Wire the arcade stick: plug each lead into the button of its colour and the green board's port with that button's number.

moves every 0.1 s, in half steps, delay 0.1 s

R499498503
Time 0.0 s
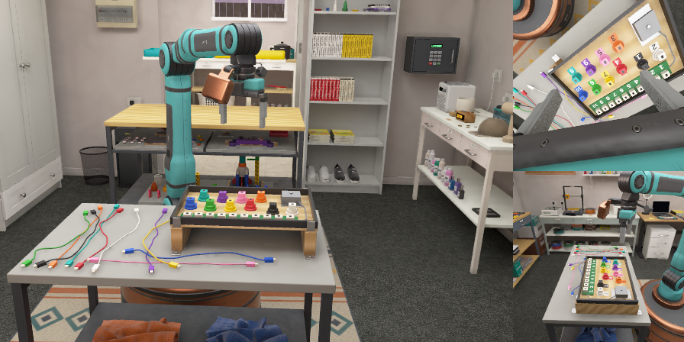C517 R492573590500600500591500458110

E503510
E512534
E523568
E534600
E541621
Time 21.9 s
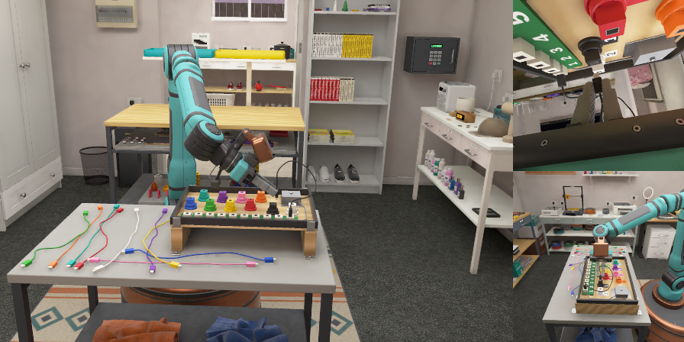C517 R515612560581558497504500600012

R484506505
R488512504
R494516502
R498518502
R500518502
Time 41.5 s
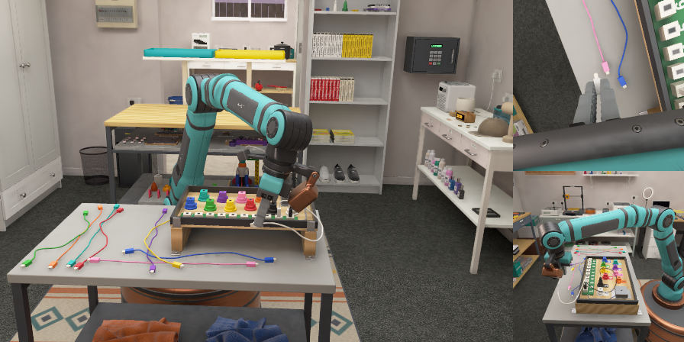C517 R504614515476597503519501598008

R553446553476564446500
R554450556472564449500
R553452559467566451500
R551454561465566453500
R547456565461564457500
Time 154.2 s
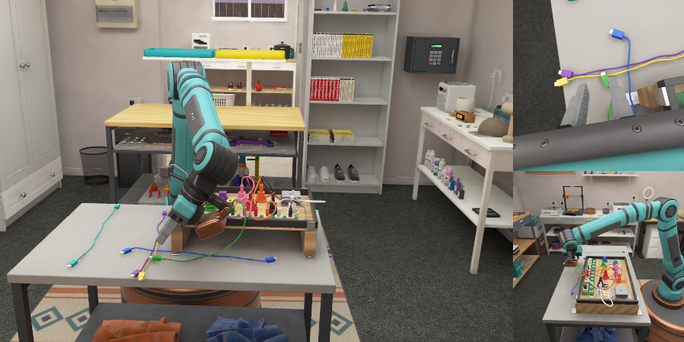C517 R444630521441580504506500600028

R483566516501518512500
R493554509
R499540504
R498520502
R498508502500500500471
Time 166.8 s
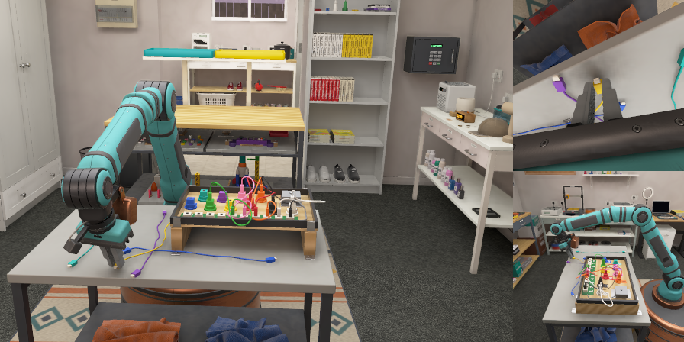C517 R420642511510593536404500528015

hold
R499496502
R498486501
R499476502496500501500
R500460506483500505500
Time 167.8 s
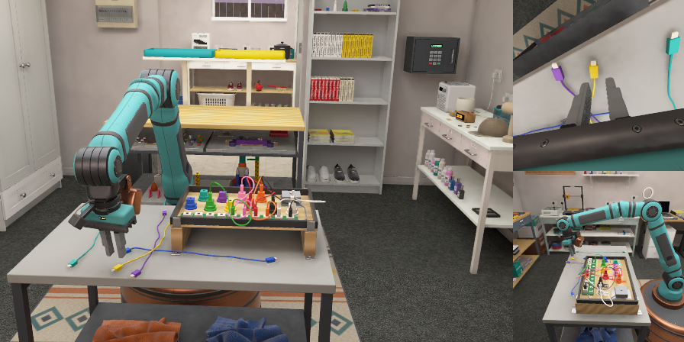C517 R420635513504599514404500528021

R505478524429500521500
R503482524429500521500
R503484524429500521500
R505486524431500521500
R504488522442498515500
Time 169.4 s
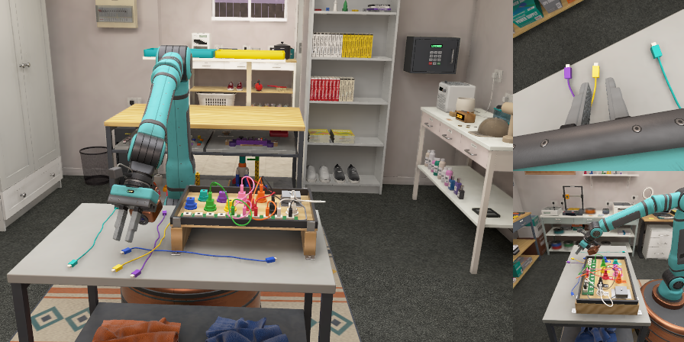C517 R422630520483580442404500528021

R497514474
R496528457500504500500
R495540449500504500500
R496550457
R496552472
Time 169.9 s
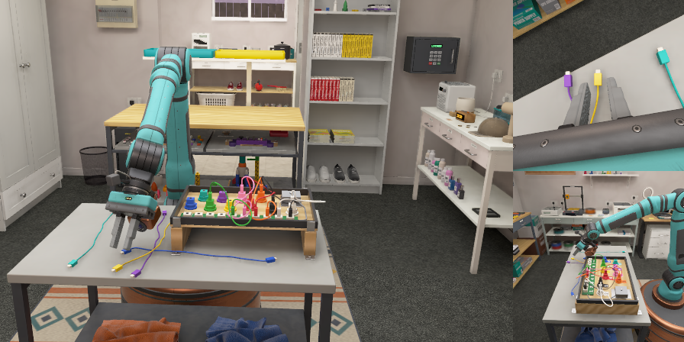C517 R421634514482580443404500529024

R496542487
R499530496
R500516500
hold
R499502503
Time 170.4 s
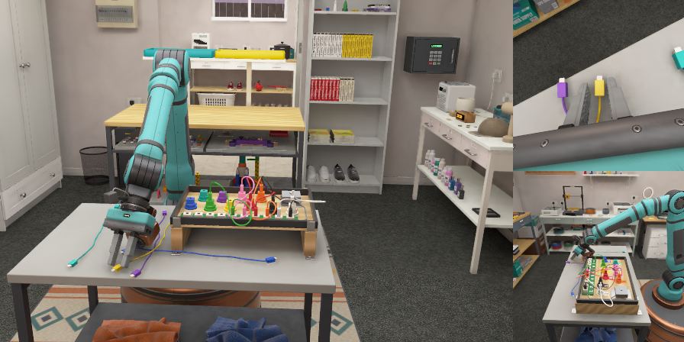C517 R421643510482580443405500530024

hold
R499498503500502500476
hold
hold
hold
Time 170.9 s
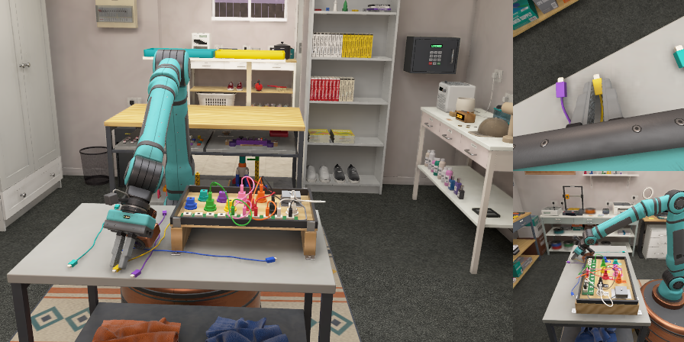C517 R421643510481580443405500530012

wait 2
R499470504
R497442511502500499500
R495404525508500498500
R491380545513500494500
R486360580518500492500
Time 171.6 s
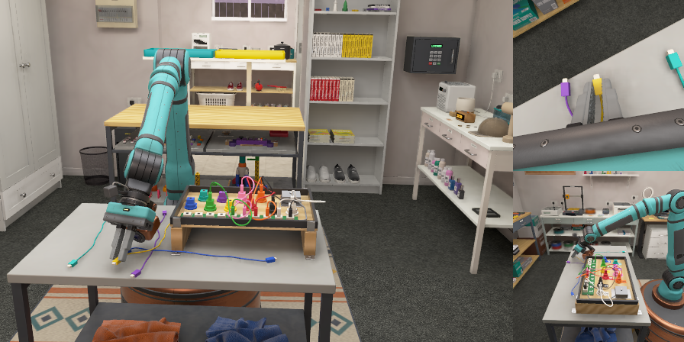C517 R420637511481581444405499531012

R479352616525500492500
R473358648530500490500
R467370669534502489500
R461388677537512486500
R455398677539528483500
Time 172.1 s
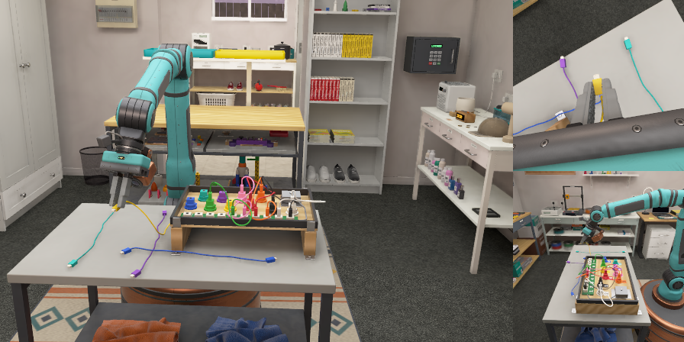C517 R416610533486590458405500531012

R440406658538552481500
R424410630535572480500
R404420582532586479500
R389430536529594478500
R383446489525598476500
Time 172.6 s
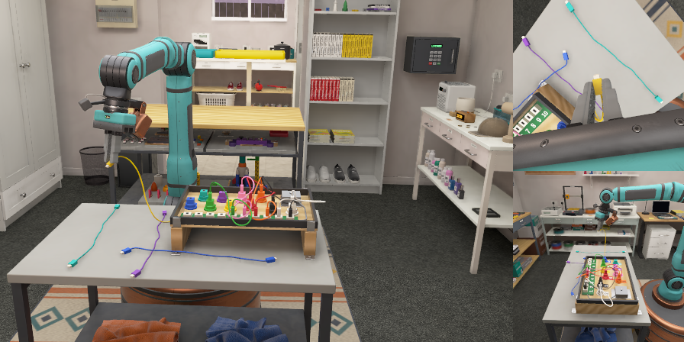C517 R404591561490598484420502561012

R387460454521600473500
R398474429516602472500
R417484411511604472500
R455498402505604472500
R495510402501604471500
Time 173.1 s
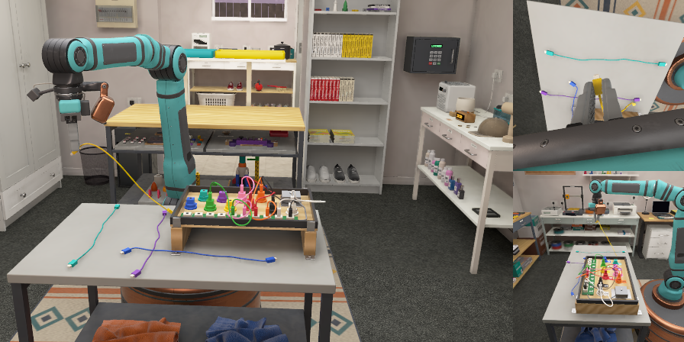C517 R384583553504600500476501597012

R537520411497604472500
R567524427493604472500
R587528441487604474500
R599530454483606476500
R602530462480606479500
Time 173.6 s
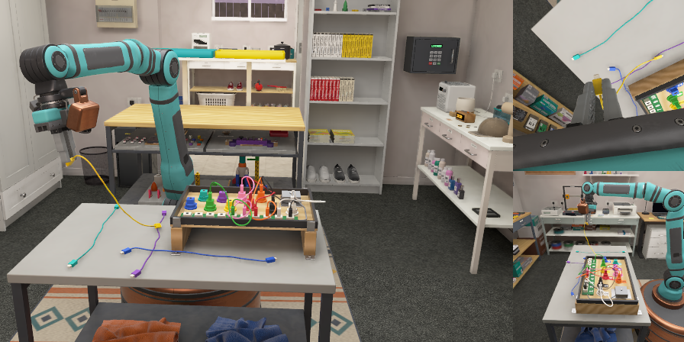C517 R390587537520598490545500589012

R603530470479606480500
R606530472476606484500
R607530478474604487500
R605526483475600492500
R600524487476594497500
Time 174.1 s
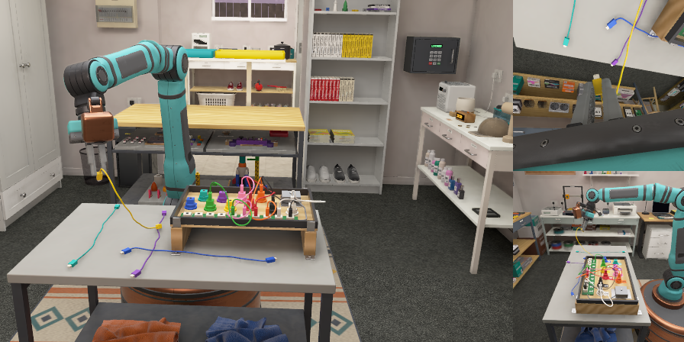C517 R410593530514592464593500538012

R595520491476588498500
R593516495478582501500
R590512498478580502500
R591510504480578504500
R592508506481578506500
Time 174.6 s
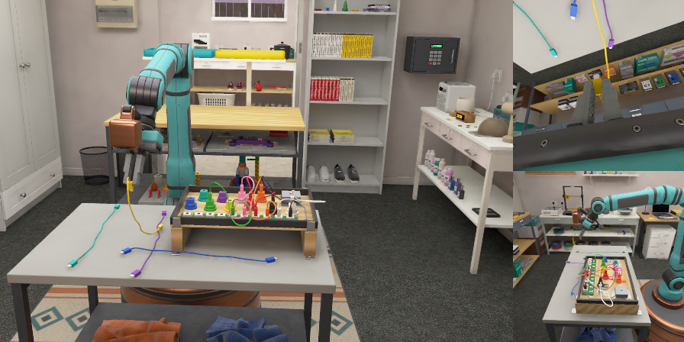C517 R429598528488585449598501478012

R598506513482582508500
R605504522482588513500
R613500532483594515500
R622494547484598518500
R627498559486600520500
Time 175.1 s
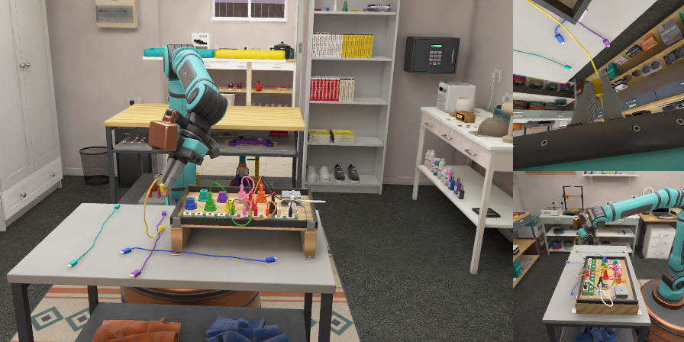C517 R448600530455577456571501429012

R631514569490600523500
R625538568493594524500
R600566557496582520500
R570580541498564516500
R537574526501542508500
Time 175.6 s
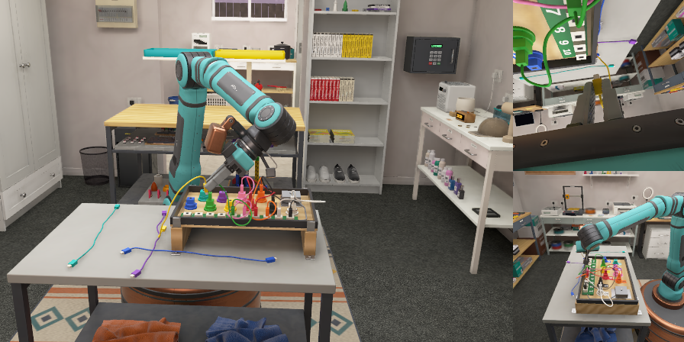C517 R473604541426566489515499401012

R517556515502522504500
R504534508
hold
hold
hold
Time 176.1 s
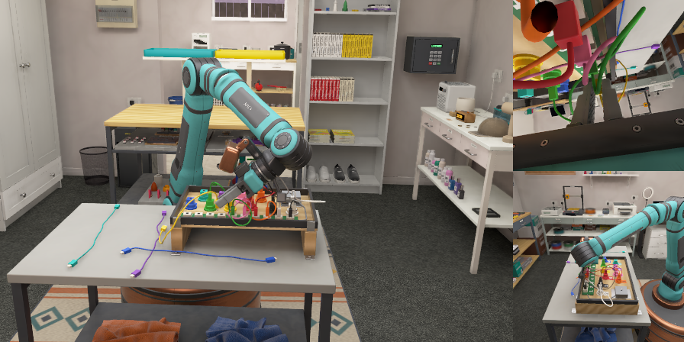C517 R478615544422563502497500400012

hold
hold
hold
hold
hold
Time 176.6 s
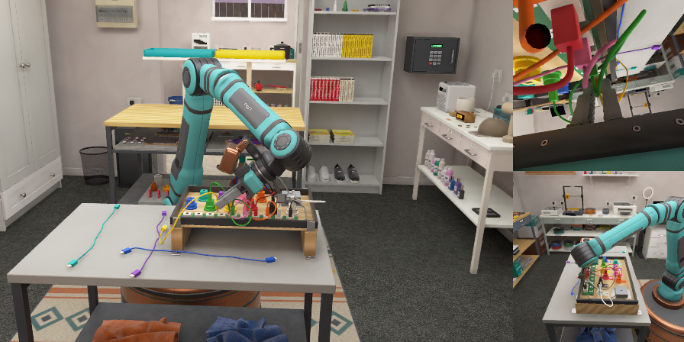C517 R478615544423563503497500400012

hold
hold
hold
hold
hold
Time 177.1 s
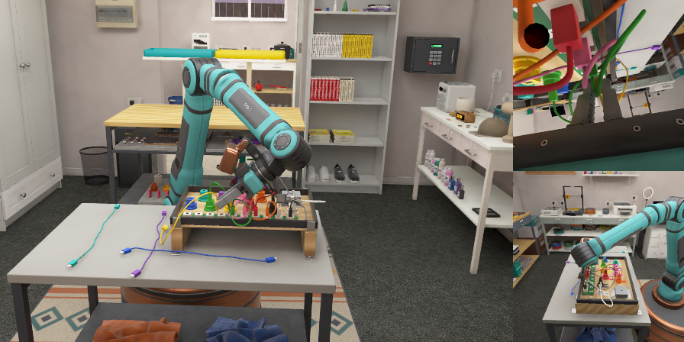C517 R478615544423563503497500400012

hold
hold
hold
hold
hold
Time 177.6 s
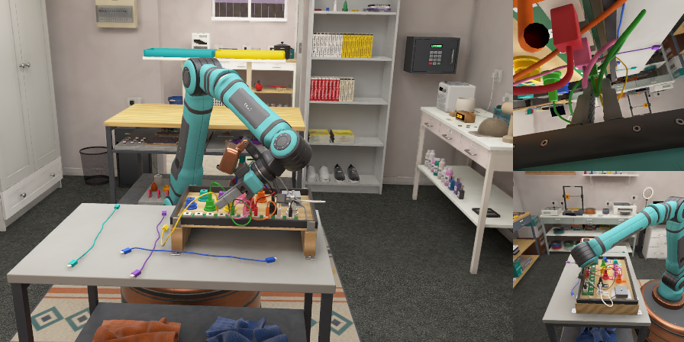C517 R478615544423563503497500400012

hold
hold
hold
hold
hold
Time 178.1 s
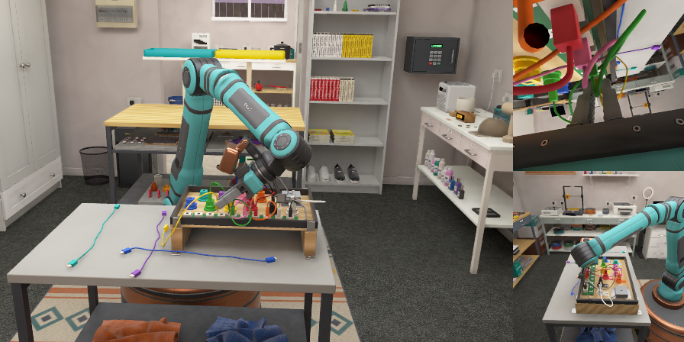C517 R478615544423563503497500400012

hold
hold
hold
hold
R500480504500492496500
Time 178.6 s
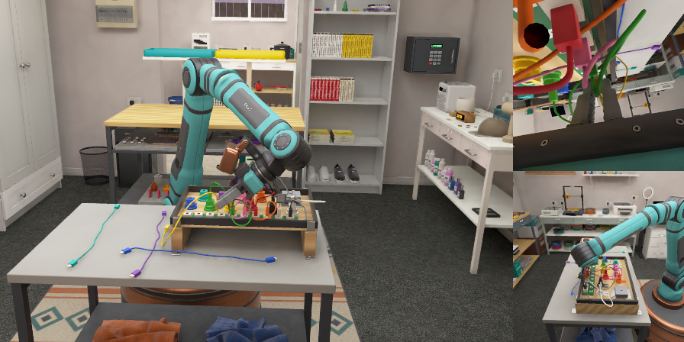C517 R478615544423563503497500400012

R500464504500482492500
R500446504500466486500
R500440502500452482500
R500440502503436480500
R502444502504424478500
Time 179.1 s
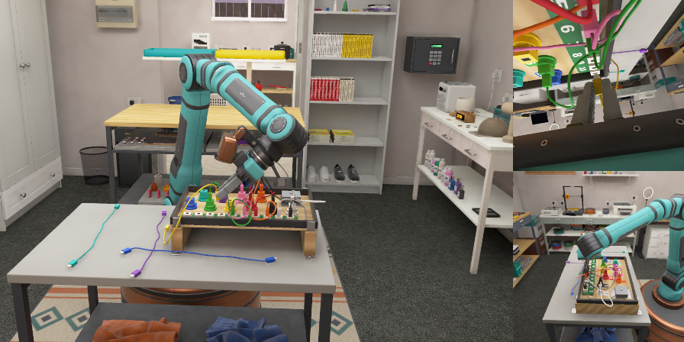C517 R478608544428569489515500401012

R504452503506416481500
R504458501508412481500
R504466502509412484500
R504472500510410487500
R506478502508410489500
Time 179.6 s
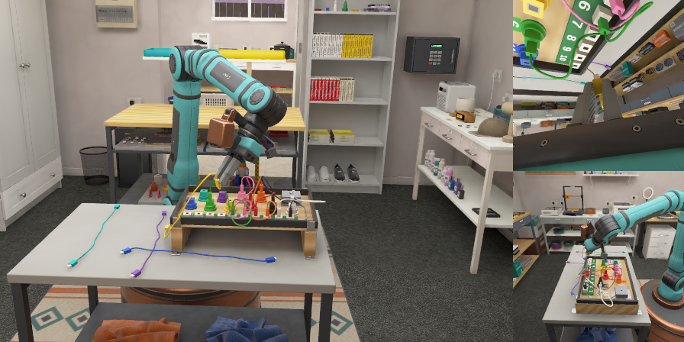C517 R478600544452578460565501424012

R506482503508410491500
R504486502506410495500
R506488501504408495500
R504492500501408497500
R504494501499408498500
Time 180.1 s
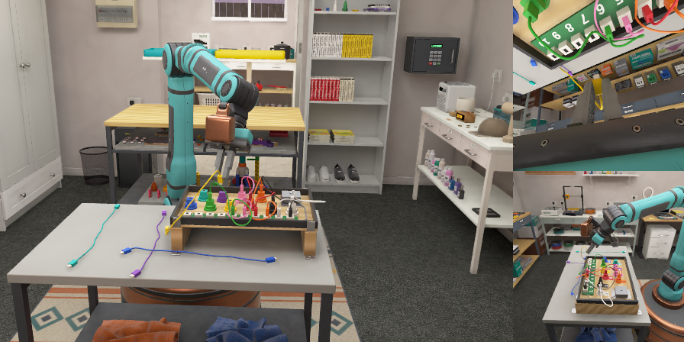C517 R480598544486583445597501476012

R504496501496410499500
R504500502492412498500
R502502500490414495500
R502504500487416493500
R502508501486418491500
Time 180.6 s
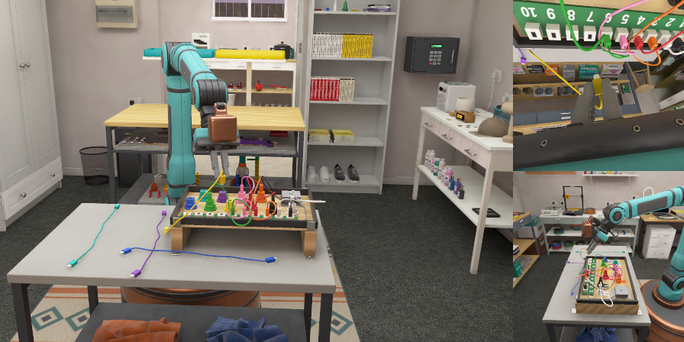C517 R481598544521581445593500535012

R504508502484418491500
R504512500485418489500
R504518501486414485500
R506526500487412482500
R504534502486412478500
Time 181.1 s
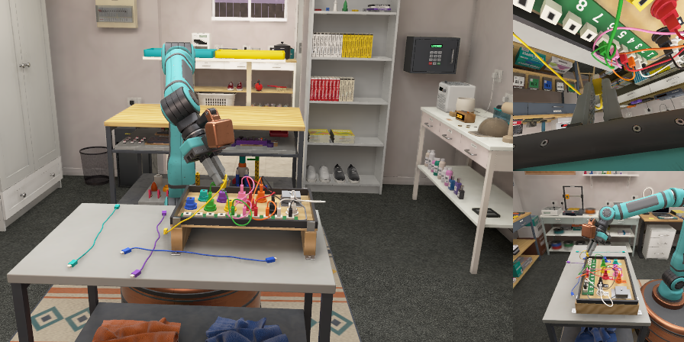C517 R481601544553574460560500580012

R503544501489416476500
R503554501492424475500
R501556502495438476500
R501550504497454480500
R499536504498470486500
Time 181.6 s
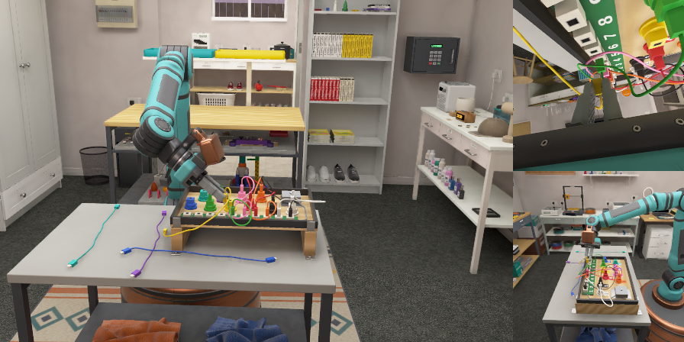C517 R482611543578562489513500599012

hold
hold
hold
R500498502
hold
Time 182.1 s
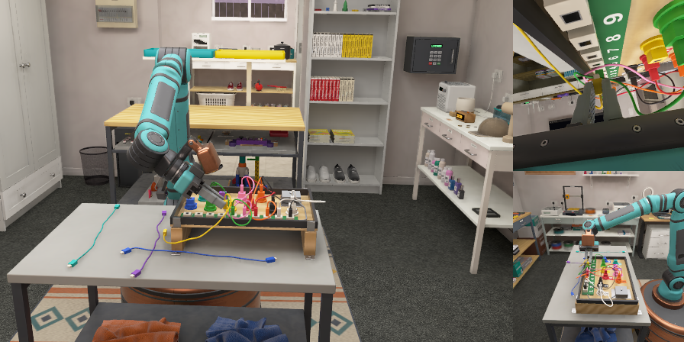C517 R482615544581559497504501600012

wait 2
R490498506
R484500509
R482504509
R488508506
R494512504
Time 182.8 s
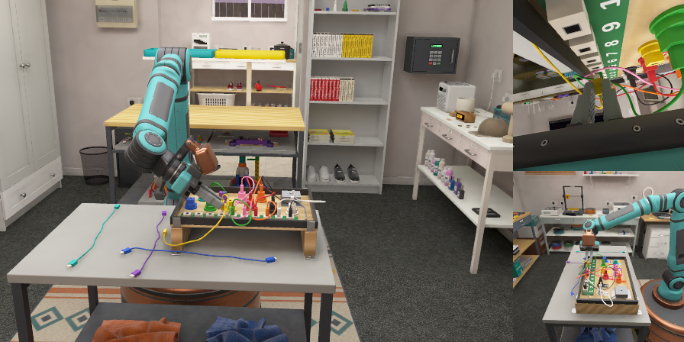C517 R480616544581559497504500600012

R498514502
R500516502500500502500
R502520502
R504522502
R506528502
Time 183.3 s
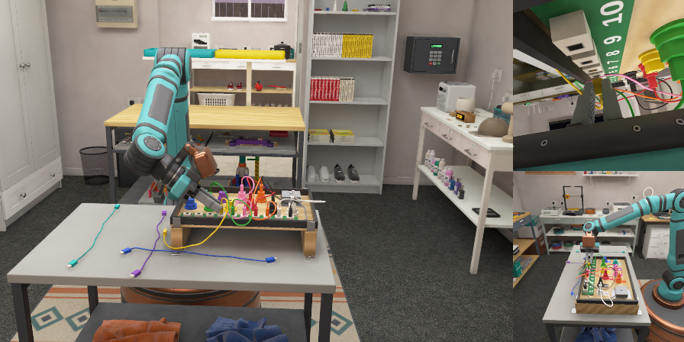C517 R480619545581559497504501600012

R506524502500500502500
R506520502500500504500
R504508502
R500498502502500502500
R500496502
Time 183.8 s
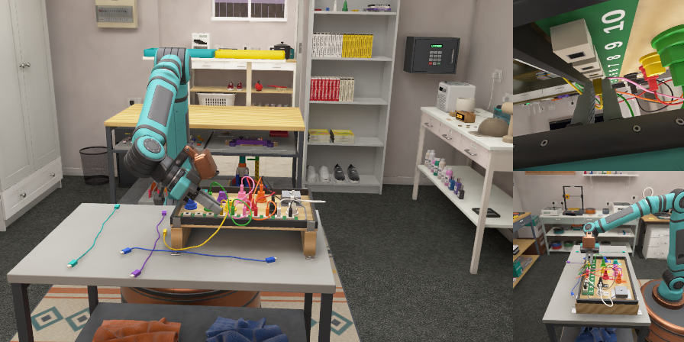C517 R480619544581559497504501600011

hold
hold
hold
R500496502498500500510
hold
R500496502
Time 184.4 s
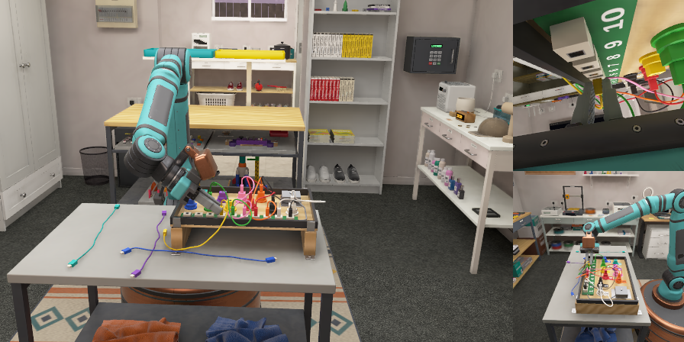C517 R480619544580559497504500600021

hold
R496486502
R490468502
R480446501500504504500
R470426499500512512500
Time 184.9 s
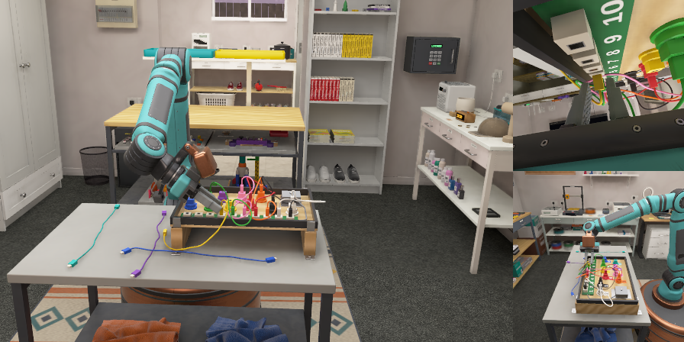C517 R479617544580559497504500600021

R460416494503524526500
R451416487506536540500
R442428477511546551500
R433448469514552557500
R429468463518554560500
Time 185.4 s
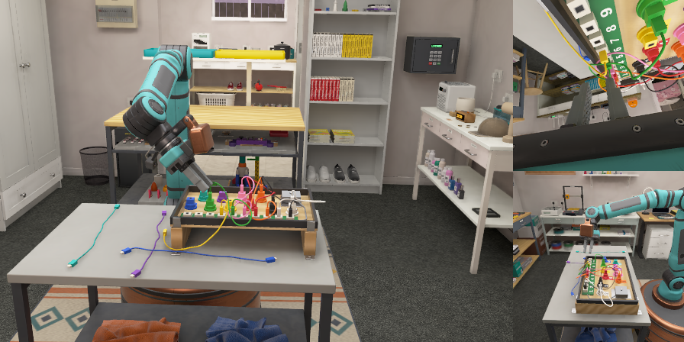C517 R470603542564576486523499597021

R429484460522556558500
R430496459527556556500
R430504461531556554500
R430510463534554554500
R429514465538554551500
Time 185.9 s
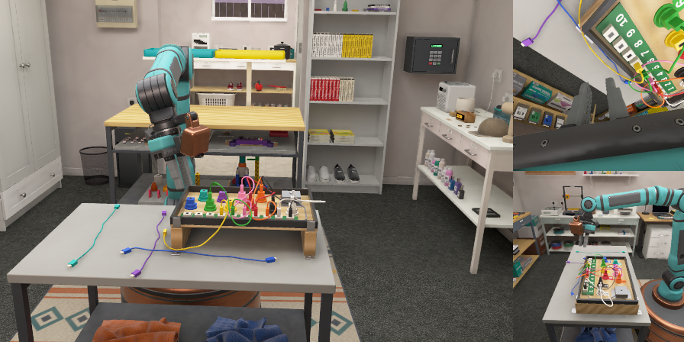C517 R458601534528594483554499584021

R427520467544554547500
R426526467547556544500
R427532468549554539500
R430540468549550535500
R440548474545544527500
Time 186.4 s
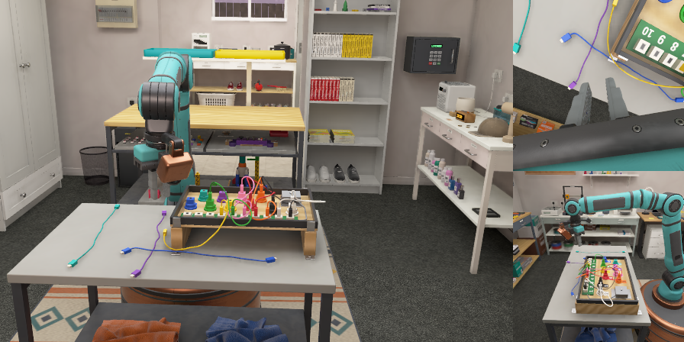C517 R443605527493599511583500555021

R451554480539536521500
R465550488528526515500
R480540495518516508500
R489528500
R495514502504504501500
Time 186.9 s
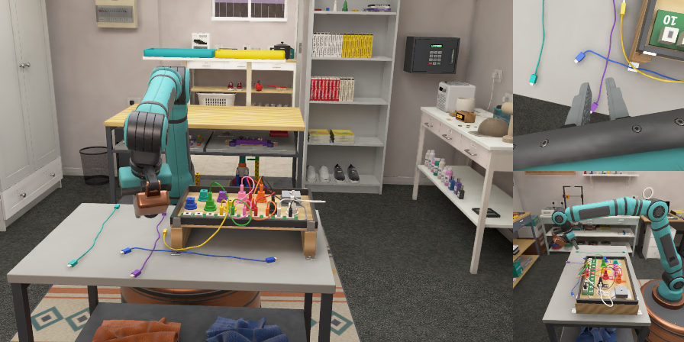C517 R435615523486593534593500537021

hold
hold
hold
hold
R501500513505508491500
R503500527510520485500
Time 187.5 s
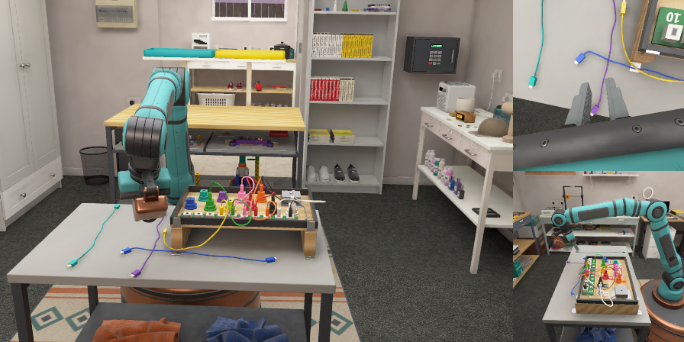C517 R435616523486593535593500535021

R503504544515534478500
R502506558517544476500
R504510568518548474500
R505514573516550473500
R505518574515552478500
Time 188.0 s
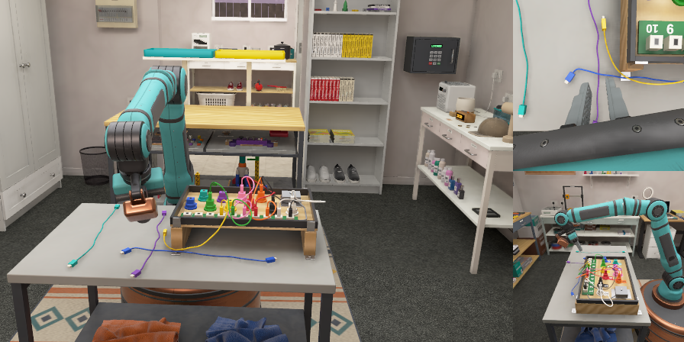C517 R435618531506590544598486515021

R506522577515552485500
R506528578516550492500
R506532580516548495500
R506534576516542496500
R505534567513534495500
